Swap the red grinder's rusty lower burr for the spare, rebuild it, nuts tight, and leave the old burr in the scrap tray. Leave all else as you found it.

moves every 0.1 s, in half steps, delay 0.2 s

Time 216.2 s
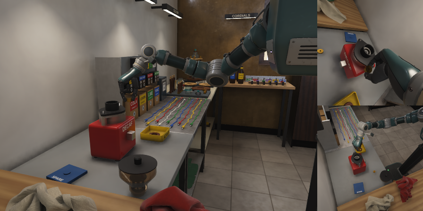C514 R464553495500600499407500463011t515526624i516560625m507545563r490542556l478542551e563525498

R482500502
hold
hold
hold
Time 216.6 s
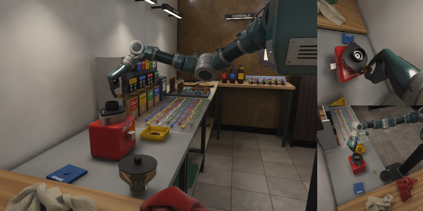C514 R455551497500600500410500456011t515526624i516560625m507545563r490542556l478542551e553520495

hold
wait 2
R504500495
R504502493
R502506494t502515496r499501500
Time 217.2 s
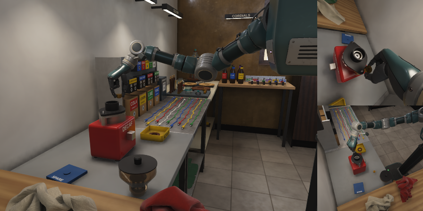C514 R455551497500600500410500456011t515526624i516560625m507545563r490542556l478542551e553520495

R501508496
R501510496
R503510497
R501508496
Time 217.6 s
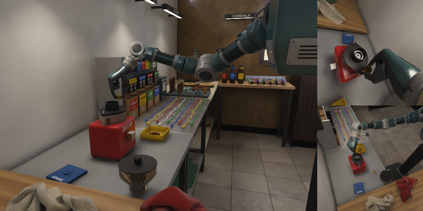C514 R455552497500600500410500456011t516526624i516560625m507545563r490543556l478542551e554521495

R501508498
R501510498
R503510497
R503510497
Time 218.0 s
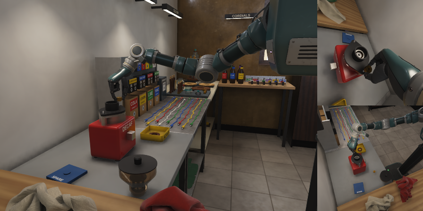C514 R455555497500600500410500456011t516526624i516560625m507545563r490543556l478542551e554522494

R501508496
R501510496
R501510496
R503510499
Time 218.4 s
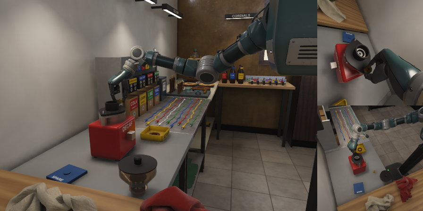C514 R455557497500600500410500456011t516526624i516560625m507545563r490543556l478542551e554523494

R501508498
R501506498
hold
R501498496
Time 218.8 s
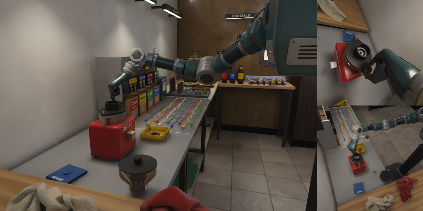C514 R455559497500600500410500456011t516526624i516560625m507545563r490543556l478542551e554523493

hold
hold
hold
hold
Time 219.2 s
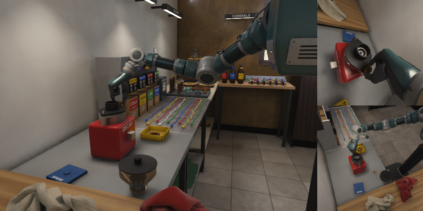C514 R455559497500600500410500456011t516526624i516560625m507545563r490543556l478542551e554523493

hold
R503500499500542500500
R502500501498584499500
R502500501500604500500
R502500501500602500500
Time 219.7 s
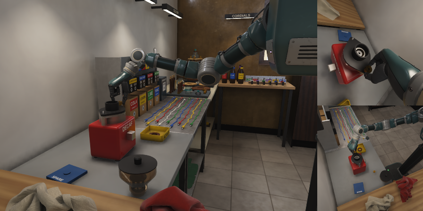C514 R455559497500600500401500483011t515527624i516560625m507545563r490543556l478542551e558526494

R500500500499568502500
R500500500499528502500
hold
hold
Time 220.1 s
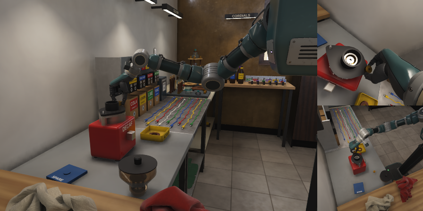C514 R455559497499600500405500532011t515526624i516560625m507545563r490543556l478542551e559530491

R501498496501500498500t501512497i502489497
Rt500505499i501496499
R503498497t500499500i500501500
R504496495t500499500
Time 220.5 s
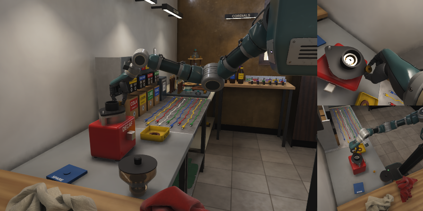C514 R455559497500600500405500533012t515526624i516560625m507545563r490543556l478542551e558530490

R501496484t500498500i499501500
R497496472t500497500i500501500
R505498472t500498500i500501499
R515498488t501500500
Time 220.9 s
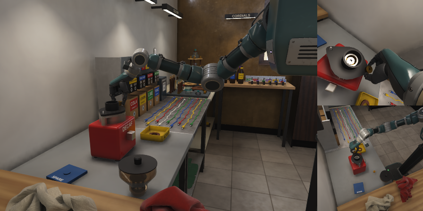C514 R455559496500600500405500533015t515524624i515563626m507545563r490543556l478542551e558530490

R524498523t500503500i500504500m500500502r500499504l500499501
R520498547m500499507l501498505
R502500549i499501500m500499506r500500503
R482500523i499497499r500500502
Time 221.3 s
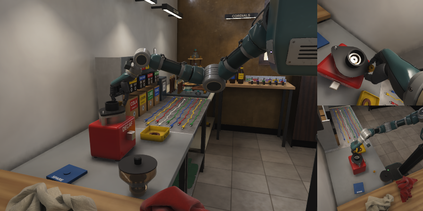C514 R457558497500600500405500532017t515525624i516571626m507544565r490542559l478541552e561531491

R469498479m500500502r500500502l500500502
R476496447m499500502
R502498450r500500502l500500502
R524498472t505505500m500500502r500500502
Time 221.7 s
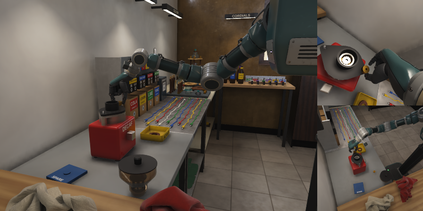C514 R454559497501600500405501533019t511522624i515568625m507544570r490542562l478540556e557530490

R532500517m500500502l501500502
R524498546t500501500m500500502r500500501
R502500545i500498500m500500502r500499501
R480500521m500500502l500500501
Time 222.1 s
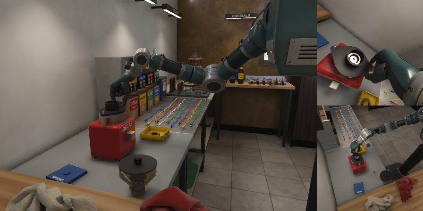C514 R458558498500600500405500532016t515526624i515571626m506543572r490542564l479540558e561531491

R470498477r500499501
R475496449r500499501
R502498450
R524498472t506505500r500499501
